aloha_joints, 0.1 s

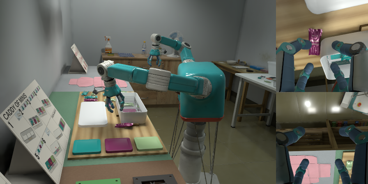R joints 99 110 -66 117 118 -104 -27, 333 -440 992, 0 0 -100, 49 87 0, 81, tips 0 -47 123, 47 0 123, 0 47 123, -47 0 123. L joints 97 74 -82 86 -64 99 -6, 473 356 892, -25 -8 -96, 76 -63 -14, 52, tips 0 32 123, 34 0 123, 0 -33 124, -33 0 124. Torso joints 284. Base. Camera 252 1431 1323, 10 -95 -30, -99 -12 5
[1.691, 1.297, -1.438, 1.508, -1.110, 1.726, -0.099, 0.41, 0.000, 0.032, 0.123, 0.034, 0.000, 0.123, 0.000, -0.033, 0.124, -0.033, 0.000, 0.124, 1.720, 1.920, -1.160, 2.042, 2.053, -1.814, -0.477, 0.64, 0.000, -0.047, 0.123, 0.047, 0.000, 0.123, 0.000, 0.047, 0.123, -0.047, 0.000, 0.123, 0.284, 0.000, 0.000, 0.000]

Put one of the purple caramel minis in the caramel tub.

[1.691, 1.238, -1.446, 1.409, -1.073, 1.773, -0.079, 0.34, 0.000, 0.027, 0.123, 0.029, 0.000, 0.123, 0.000, -0.027, 0.124, -0.027, 0.000, 0.124, 1.720, 1.920, -1.160, 2.042, 2.053, -1.814, -0.477, 0.64, 0.000, -0.047, 0.123, 0.047, 0.000, 0.123, 0.000, 0.048, 0.123, -0.047, 0.000, 0.123, 0.284, 0.000, 0.000, 0.000]
